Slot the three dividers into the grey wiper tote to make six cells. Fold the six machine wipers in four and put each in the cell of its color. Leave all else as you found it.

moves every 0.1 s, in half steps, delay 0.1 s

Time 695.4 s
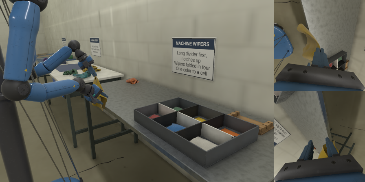C516 R443598541548561563438574476042e384544432 L427568579544588519588453511002e329550554

R480526491488506479500 L502532490507502502500
R484520493490506482500 L501526492506502501500
R488514494493506485500 L502520493
R492510496494504489500 L502514496503502500500
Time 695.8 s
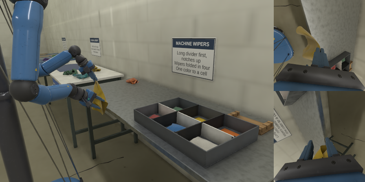C516 R439603539559558556449581471042e393544431 L427574577544587522588453507002e326549555

hold
hold
hold
hold
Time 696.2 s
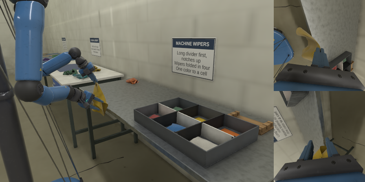C516 R438604539562557554451582470042e394545432 L427576576544587523588453506002e326549555

hold
hold
hold
hold
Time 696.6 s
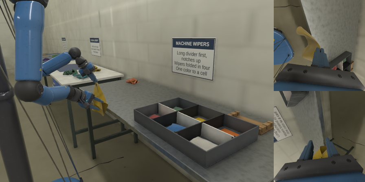C516 R438604539562557554451582470042e394545432 L427576576544587523588453506002e326549555

hold
L502500499
L503500497
hold
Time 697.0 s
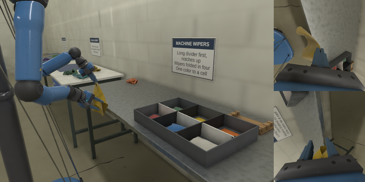C516 R438604539562557554451582470042e394545432 L428576576544587523588453506002e326550555

hold
hold
hold
hold
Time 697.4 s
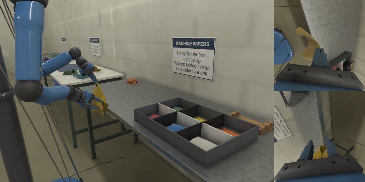C516 R438604539562557554451582470042e394545432 L428576576544587523588453506002e326550555

hold
hold
hold
hold
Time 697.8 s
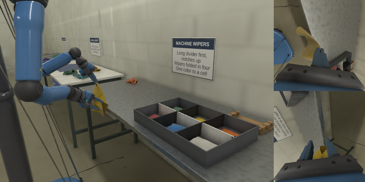C516 R438604539562557554451582470042e394545432 L428576576544587523588453506002e326550555

hold
L503500503500498500500
L508502507
L513504510500496503500
L517506512498496504500
L521506514497494503500
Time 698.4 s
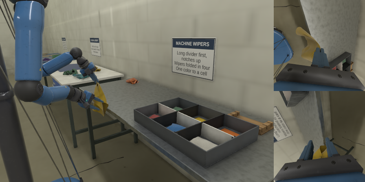C516 R438604539562557554451582470042e394545432 L430576578542587523589455509002e330550555

L524508517497492503500
L525508518498492504500
L525508518498494504500
L525508518500494503500
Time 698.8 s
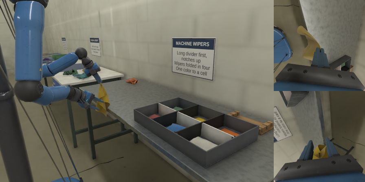C516 R438604539562557554451582470042e394545432 L435578581539589524589457514002e338551556

L525508518498492501500
L525510518497492503500
L524512520497492503500
L524512520498492504500
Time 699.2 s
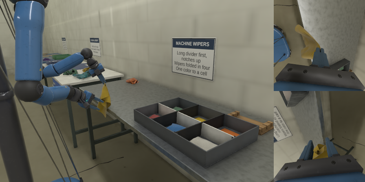C516 R438604539562557554451582470042e394545432 L440580585536590524589459519002e344551557

L522512518500494503500
L522512518500494503500
L522514518498494501500
L522516518498496501500
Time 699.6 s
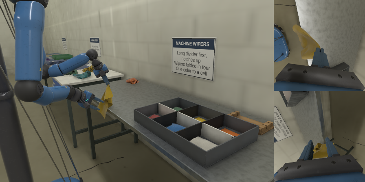C516 R438604539562557554451582470042e394545432 L446583590533591525589461525002e352550559

L522516518500496503500
L522516518500494503500
L522516518498494501500
L521516519498494501500
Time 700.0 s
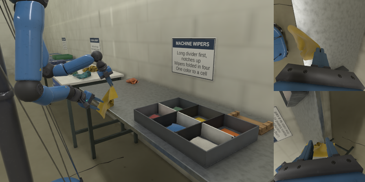C516 R438604539562557554451582470042e394545432 L451587594530592526588463529002e358549561

L521514519500494503500
L522516518501494502500
L522516518500496500500
L521516519498496501500
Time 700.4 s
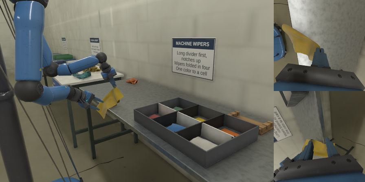C516 R438604539562557554451582470042e394545432 L456591598528592527588464533002e364548563

L519516518500494503500
L517512515500494503500
L514510511498496501500
L513508510
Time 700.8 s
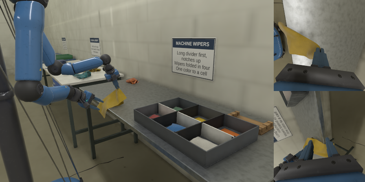C516 R438604539562557554451582470042e394545432 L460594602525593527587466536002e369546565

L508506507500498500500
hold
L500500500
L500500500
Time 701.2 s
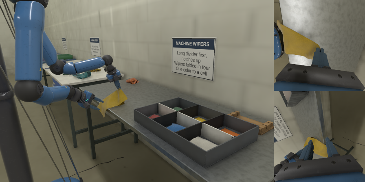C516 R438604539562557554451582470042e394545432 L462596603525593527586466537002e371545565

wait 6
L500500503
L499500508498498501500
L499502514
R500500500 L498502520499496498500
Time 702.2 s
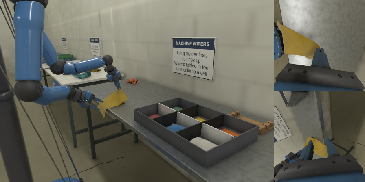C516 R438604539562557554451582470042e394545432 L462596604524593527586467538002e371545566

L498502523
L497504525499496498500
L497504528497496500500
L497504528497496500500
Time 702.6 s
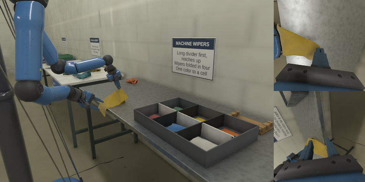C516 R438604539562557554451582470042e394545432 L462597609525593527585466540002e372545567

L499502527499496498500
L497502528499496498500
L497504528499496498500
L497504528499496498500
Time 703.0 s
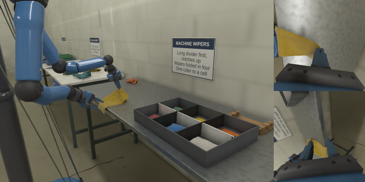C516 R438604539562557554451582470042e394545432 L461598616525593526583466544002e373544570

L496504527497496500500
L497502528496496498500
L500502528497496497500
L499504527499496498500
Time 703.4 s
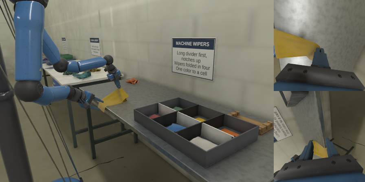C516 R438604539562557554451582470042e394545432 L461598622525594524582466547002e374543573

L498504523500496500500
L498502520499496498500
L497500515
L498500510500498500500
